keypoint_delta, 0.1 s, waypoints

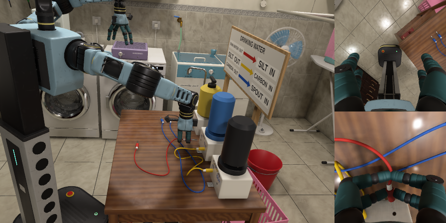R 122 629 955, 1 100 0, 5 0 100, 0, tips 19 -5 107, 19 6 107, -19 12 107, -19 -11 108. L -231 279 1367, 0 100 0, 82 0 -58, 112, tips 19 66 131, 19 -66 131, -19 -66 131, -19 66 131. Base. Camera 652, 4 45 89, 100 -8 0

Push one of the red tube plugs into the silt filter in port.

R514500501501501500501501500t500510491i500485485m500482485r500518484 L500500500 B500500500
